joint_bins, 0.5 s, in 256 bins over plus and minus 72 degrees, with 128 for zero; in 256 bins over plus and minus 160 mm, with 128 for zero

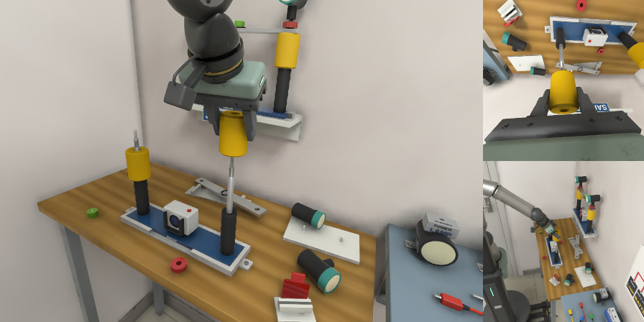R joints 96 -1 -7 128 28 24 -43, -21 -456 280, 7 -55 -83, 99 13 0, 49. Torso joints 517. Base. Camera -216 -95 394, 41 -83 -38, -88 -46 7

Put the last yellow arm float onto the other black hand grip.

128 134 127 134 148 118 107 101 128 128 128 128
